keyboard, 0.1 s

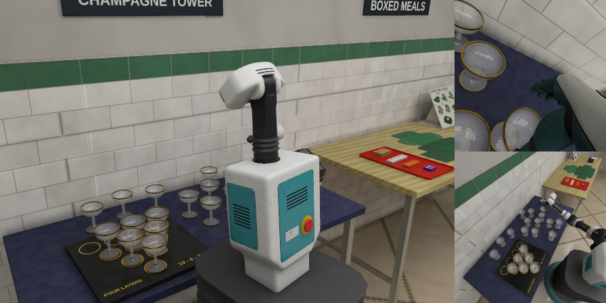R 156 670 1691, 0 100 0, -29 0 96, 96, tips 15 -12 123, 21 106 124, 4 107 126, -12 107 122, -28 101 104. Base. Camera 825, 0 33 94, 100 0 0

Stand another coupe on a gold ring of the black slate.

> d1 f1
